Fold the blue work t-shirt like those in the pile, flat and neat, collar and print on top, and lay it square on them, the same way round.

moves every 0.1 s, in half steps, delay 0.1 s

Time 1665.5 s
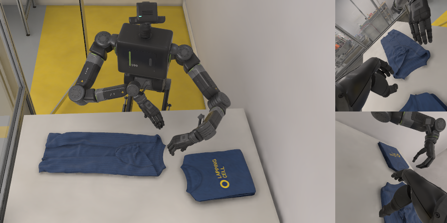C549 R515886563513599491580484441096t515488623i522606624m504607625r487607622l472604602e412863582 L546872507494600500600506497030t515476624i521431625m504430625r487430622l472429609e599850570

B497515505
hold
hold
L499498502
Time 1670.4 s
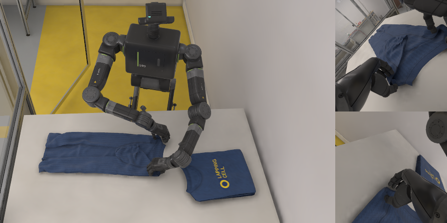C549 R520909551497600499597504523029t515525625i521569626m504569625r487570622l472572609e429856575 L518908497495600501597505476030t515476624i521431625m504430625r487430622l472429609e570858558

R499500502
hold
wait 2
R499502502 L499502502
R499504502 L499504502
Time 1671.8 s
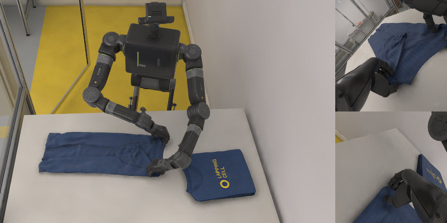C549 R520911550497600499597503523029t515525625i521569626m504569625r487570622l472572609e429857575 L518911496494600501597506476029t515476624i521431625m504431625r487430622l472429609e569858559

Rt500499500
Li501499500
hold
L500506503501500498500
Rt499499500
Lm500498502
Rt499500500i500498500r500498500l500499500 Lm500499501r500501500l500501500
Rt500504500i500494499m500496500r500494500l500495500 Lt500496500i500504500m500504500r500505500l500505500
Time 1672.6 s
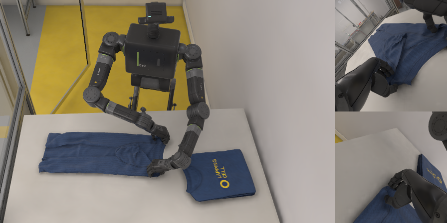C549 R520911550496600499597504523030t515524624i521569626m504569625r487570622l472572609e429857575 L518911496494600501597506476029t515476624i522431625m504431625r487430622l472429609e568858558

Ri500494499 L500508503
Ri500495500m500496500r500494500l500495500 Lt500496500i499504500r500505500l500505500
Rt500504500i500497500m500496500r500494500l500495500 Lt500496500i499504500m500503501r500505500l500506500
Rt500504500i500496500m500496500r500494500l500495500 Li500504500m500503501r500505500l500506500
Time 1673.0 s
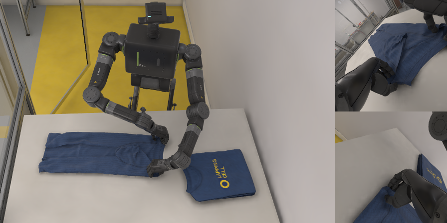C549 R520911550496600499597504523023t515526624i521563625m504564625r487563622l472566609e429857575 L518911496494600501597506476022t515472624i521435625m504435624r487436622l472434609e568858558

Rt500505500i500496500m500496500r500494499l500495500 Lt500496500i500504500m500503501r500506500l500506500
Rt500505500i500496500m500496500r500494499l500495500 Lt500496500i500505500m500504500r500506500l500506500
Rt500506500i500496500m500496500r500494500l500495500 Lt499495500i500505500m500499500r500506500l500506500
Rt500501500i500496500m500496500r500495500l501495500 Lt499495500i500506500r500506500l500506500
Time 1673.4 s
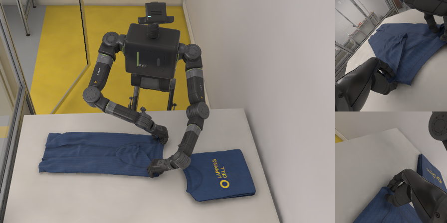C549 R520911550496600499597504523015t515528625i521558625m504559625r487555621l472559609e429857575 L518911496493600501597506476016t516469625i521439626m504438625r487443622l472443609e568858558

Ri500496500m500496500r500495500l501495500 Lt499494500i500506500r500506500l500506500
Ri500495500m500495500r500494500l500495500 Lt500493499i500502499r500506499l501506500
Ri500495500m500495500l500495500 Lt500492499r500506499
R499504502i500495500m500495500l500495500 Lt500493499
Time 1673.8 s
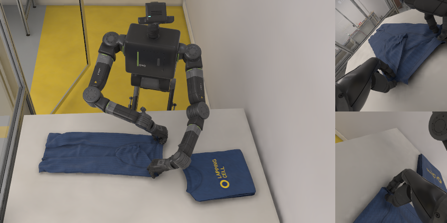C549 R520911550496600499597504523010t515528625i521553626m504554625r487548622l472553609e429857575 L518911496494600501597506476011t515465625i521440626m504436624r487450622l472450610e568858558

Ri500495499m500495500 Lt499493500m500499501
R499506502i500496499m500495500 L502508504t500490497i499507498m500501500r500491500l500491500
Rt500513497i500495498m500498499 Lt502477490i499514495m500506498r500492500l499492500
Rt502526492i499489495m500496497 Lt504467483i499519493m500510497
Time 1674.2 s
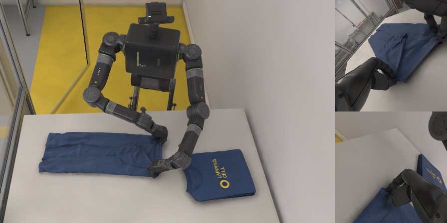C549 R520911550496600499597504523005t515528625i521548625m504548626r487547622l472549609e429857575 L518911496494600501597506476004t516459624i521443625m504436625r487449621l473447610e568858558

Rt504537485i498484492m500493495 L500506503t504470484i499518493
Rt504534485i497483492
Rt504534484m501491495
Rt504534484i497481490 L500508503l500501500
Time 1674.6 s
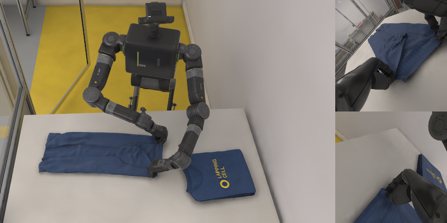C549 R520911550496600499597504523000t515534624i522548625m503548625r487547622l472549609e429857575 L518911496494600501597506476000t515449620i520445625m503439624r487445621l472443610e568858558

Rt504535484m502490496 Lt504480488
Rt504536484i497481490
Rm503490495
R498506503
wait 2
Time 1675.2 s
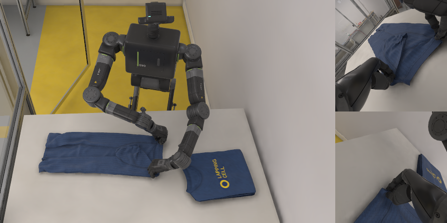C549 R520911550497600499597504523000t515534624i521549625m502548626r487547622l472549609e429857575 L518911496494600501597506476000t513448620i520445625m503439624r487445621l472444610e568858558

L500508503
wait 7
R499498502 L500500503
R500490503501502498500 L502492504
R500478503m503490494 L503480502
R500468503 L503468502501498498500
R500460503501502498500 L503458502t506481489r500501500
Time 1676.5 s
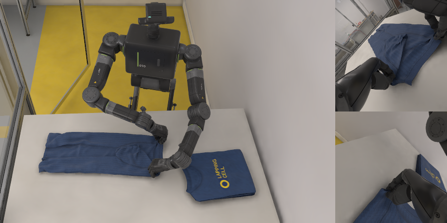C549 R520909550497600500598503522000t515535624i521550625m503548626r487547622l472549609e429857575 L519909496494600501597506476000t513447619i520445625m503440624r487445621l472444610e569858558

R500460503501504498500 L502458504
R500462503 L500460503500498500500
R500462503498502499500 L502462501500496500500
R499468502 L502468501i499517492
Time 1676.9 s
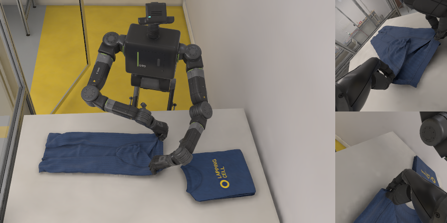C549 R520901550498600500598502520000t515535624i521550625m503548626r487547622l472549609e428854574 L519901496495600501597505478000t513447619i520445625m503440624r487446621l472444610e572856558

R499476502500502500500 L500476503
L499486504501500498500
Lm501506498
L499498502
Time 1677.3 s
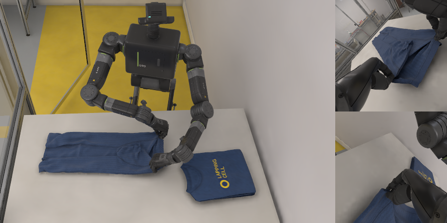C549 R520897550498600500598502519000t515535624i521550625m503548626r487547622l472549609e427852573 L520898497495600502598505479000t510447619i517444625m503440624r487446621l472444610e573855558

hold
hold
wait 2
Lt505508506i504503501m500503501r500504500l500505500
Lt505510505i504504501m500504501r500503500l500503500
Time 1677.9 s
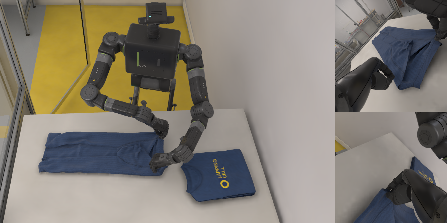C549 R520897550498600500598502519000t515535624i521550625m503548626r487547622l472549609e427852573 L520898496496600502598505479000t510447619i517444625m504441625r487446621l472444610e573855558

Li503506500m500505500
L500498503t503513501i501497499m500499499r500492500l500493500
Lt502516501i500490499m500492500r501489500l500489500
L504498505498502499500t501518501i500485500m500488500r501486500l500484500
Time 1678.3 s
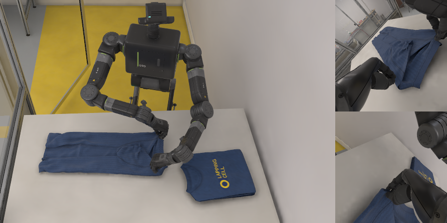C549 R520898550498600500598502519000t515535624i521550625m503548626r487547622l472549609e427852573 L520898496496600502598505479000t514458624i521447626m504444625r487447621l472446610e573855558

L504498508498504499500t500516500i500485500m500487500r500485500l500487500
L506500509497506498500m500491500r500490500l501491500
L504502508498506496500i500495499r500493500l500493500
L503504507500506497500
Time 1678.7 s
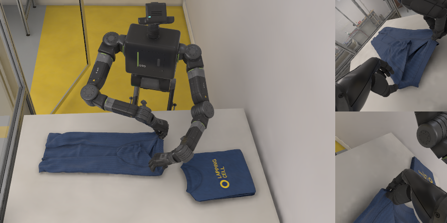C549 R520898550498600500598502519000t515535624i521550625m503548626r487547622l472549609e427852573 L521898497496600501597504477033t515478625i521429626m504429625r488429621l473429610e574855558

L502504504500504497500
L500506503498504499500
L499512504
L499520504
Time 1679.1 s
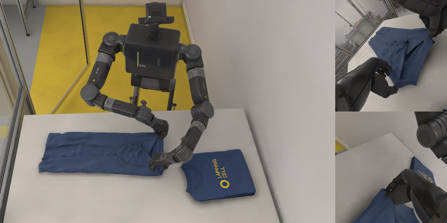C549 R520898550498600500598502519000t515535624i521550625m503548626r487547622l472549609e427852573 L521899498498600500596502473037t515480624i521427625m504428625r488427621l472424610e574855558

L498526503500500497500
L499530502
L499528502
L499524502
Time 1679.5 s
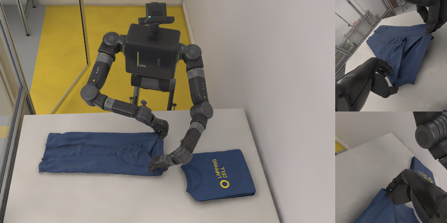C549 R520898550498600500598502519000t515535624i521550625m503548626r487547622l472549609e427852573 L521905498499600500596501473037t515480624i521427625m504428625r488427621l472424610e572857559

L499518502
L498512503
hold
hold
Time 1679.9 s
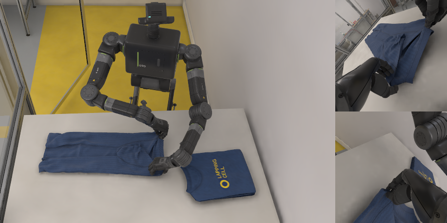C549 R520898550498600500598502519000t515535624i521550625m503548626r487547622l472549609e427852573 L521909498499600500596501473037t515480624i521427625m504428625r488427621l472424610e571858559

hold
L500498503
L500502503
L500506503
L499506502
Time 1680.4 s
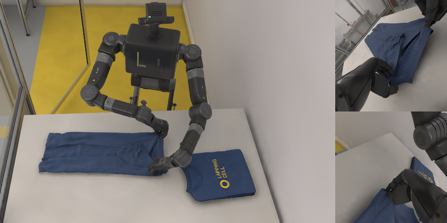C549 R520898550498600500598502519000t515535624i521550625m503548626r487547622l472549609e427852573 L521910498499600500596501473037t515480624i521427625m504428625r488427621l472424610e571859559

L499506502
L499506502
L499508502m500499500
L499508502
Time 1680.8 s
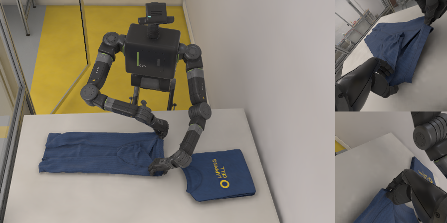C549 R520897550498600500598502519000t515535624i521550625m503548626r487547622l472549609e427852573 L521911498499600500596501473037t515480624i521427625m504428625r488427621l472424610e571859559

hold
Li500499501
Lm500498501
Li499499501r499500501
Lm500498502
Li499498500m500497502
L500508503
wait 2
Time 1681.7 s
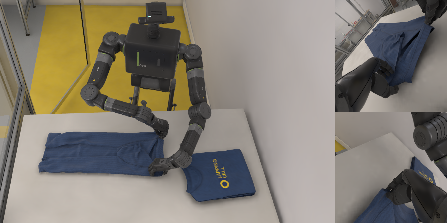C549 R520898550498600500598502519000t515535624i521550625m503548626r487547622l472549609e427852573 L521911498498600500596502473037t515480624i521428625m504428625r487427622l472424610e570859559

hold
Lr500499499
Li500498501m501496502
Lr501499499
L500508503500500500500
L502508504502500501500i501498500
L502508504502500501500m500496501r500500501
Lm499496501
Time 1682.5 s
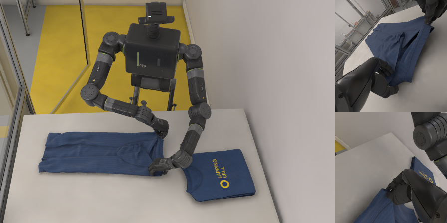C549 R520898550498600500598502519000t515535624i521550625m503548626r487547622l472549609e427852573 L521911497497600500596503473037t515480624i521427626m505427625r488426621l472424610e571859559

hold
L499508504501500498500i500499500
hold
Lr499501500
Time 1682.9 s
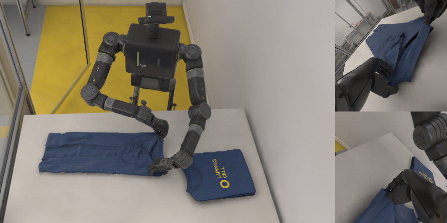C549 R520897550498600500598502519000t515535624i521550625m503548626r487547622l472549609e427852573 L521911498496600500596504473038t515480624i521427625m504427625r488426622l472424610e570859559

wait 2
Lt500495500i500504500m500503501r500505500l500503500
Li500505500m500504500r501506500
Lt500495500i500505500m500505500r501506500l500504500
Lt500495500i500505500m500505500r500506500l500504500
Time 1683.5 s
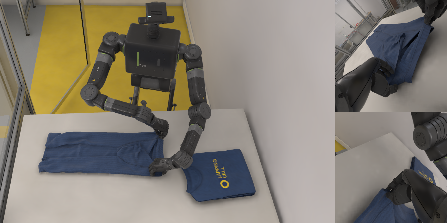C549 R520897550498600500598502519000t515535624i521550625m503548626r487547622l472549609e427852573 L521911498495600500596505473030t515476624i521430625m504430625r488432622l472427610e570859559

Lt500496500i500505500r500506500l500504500
Lt500495500i500505500m500504501r500506500l500505500
Lt500495500i500506500m500504501r500506500l500505500
Li500506500m500504501r500506500l500506499
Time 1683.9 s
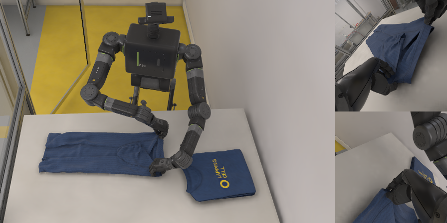C549 R520897550498600500598502519000t515535624i521550625m503548626r487547622l472549609e427852573 L521911498495600500596505473021t515471625i521434626m504434625r488439622l472433610e570859559

Lt500495500i500506500m500505500r500506500l500506499
Lt500495500i500507500m500505500r500506500l500506500
Lt499494500i500508500m500505500r500506499
Lt499493499i499503499m500505500r500506499l500505500
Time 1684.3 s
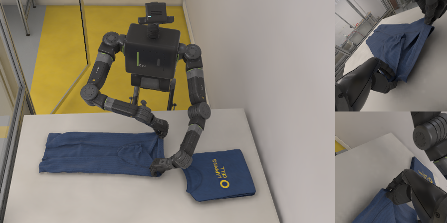C549 R520897550498600500598502519000t515535624i521550625m503548626r487547622l472549609e427852573 L521911498495600500596505473012t516467625i522440627m504439626r487446622l472440609e570859559

Lt500492499m500506499r500506500l500506500
Lt500492499m500506499l500505500
Lt500493499m500501499l500505500
Lt500493498i500503499m500502499r500496500l500502500
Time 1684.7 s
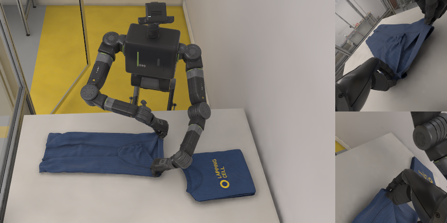C549 R520897550498600500598502519000t515535624i521550625m503548626r487547622l472549609e427852573 L521911498496600500596504473005t516462625i521441626m504442626r487452622l472446609e570859559

Lt501482493i500510497m501505498l500499500
Lt503471486i499517494m501509497
Lt503468483i499519492m501511496l500499500
Lt503470484
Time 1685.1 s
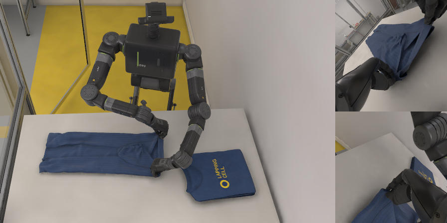C549 R520897550498600500598502519000t515535624i521550625m503548626r487547622l472549609e427852573 L521911498496600500596504473000t516456623i521442626m504444625r487449622l472446609e570859559

Lm500508496
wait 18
L503502502
L503494502501498498500
L503482502501496498500
L502470504500494497500r500501500
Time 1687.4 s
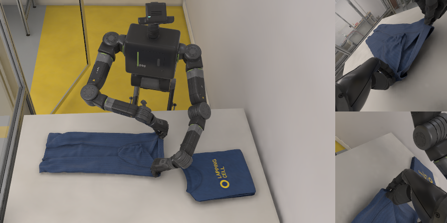C549 R520898550498600500598502519000t515535624i521550625m503548626r487547622l472549609e427852573 L521910498496600501596504473000t516455623i521442626m504445624r487448622l472446609e570859559

L500460503
L498458503500496500500
L499460502500494500500
L499464502500494500500
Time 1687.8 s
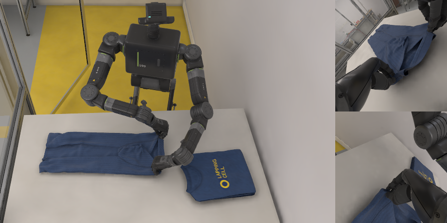C549 R520897550498600500598502519000t515535624i521550625m503548626r487547622l472549609e427852573 L522904498497600501597503476000t516455623i521442626m504445624r487449622l472446609e573858559

L499468502
L499476502501498498500
L499486502
hold
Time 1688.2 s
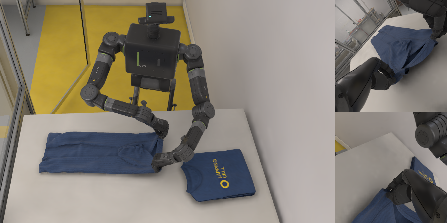C549 R520897550498600500598502519000t515535624i521550625m503548626r487547622l472549609e427852573 L521898498497600501598503479000t516455623i521442626m504445624r487449622l472446609e575857559

hold
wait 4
R503496502 L503496502
R510496503 L510496503500498500500
R518494503 L518494503
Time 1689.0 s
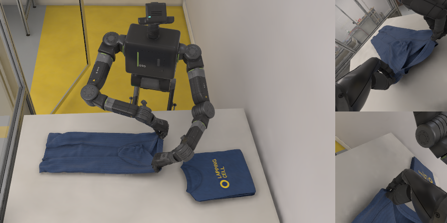C549 R521897550498600500598502519000t515535624i521550625m503548626r487547622l472549609e427852573 L522898497498600501598502479000t516455623i521442626m504445624r487449622l472446609e575856559

R523494502500502497500 L525494503499498502500
R530492502 L530492502499498502500
R538492503500504500500 L536492501500496500500
R540492502 L538492503
